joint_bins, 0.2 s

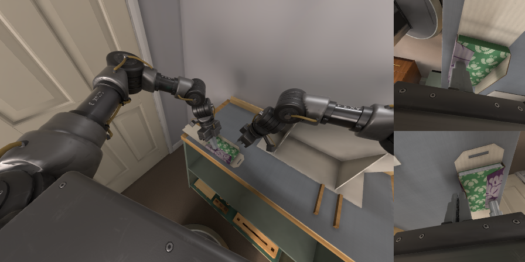R joints 95 14 -103 94 -57 -1 101, 553 -12 69, 13 33 -94, -94 35 -1, 3. L joints 96 25 -113 97 -48 18 55, 508 92 44, -15 -40 -90, 94 -34 0, 0. Torso joints 715. Base. Camera 123 30 570, 63 26 -74, 38 -93 0

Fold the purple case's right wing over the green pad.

116 145 135 155 148 105 127 55 128 128 128 128 128 128 128 0 128 128 128 128
